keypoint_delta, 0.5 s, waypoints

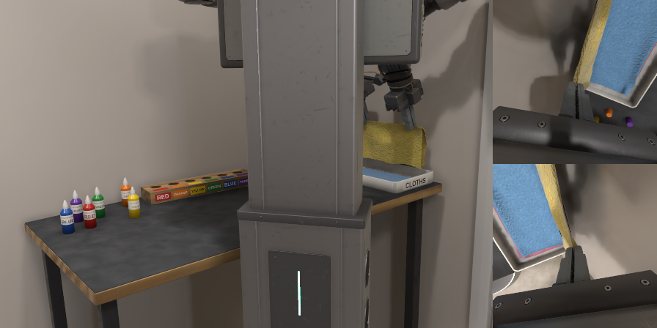R 461 257 1488, 30 93 22, 75 -37 55, 2. L 358 258 1629, 30 93 22, -75 38 -54, 2. Base. Camera 425, -1 23 97, 100 4 0

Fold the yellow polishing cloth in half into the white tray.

R501523502505497503498500498 L502521503504499502498502497 B500500500
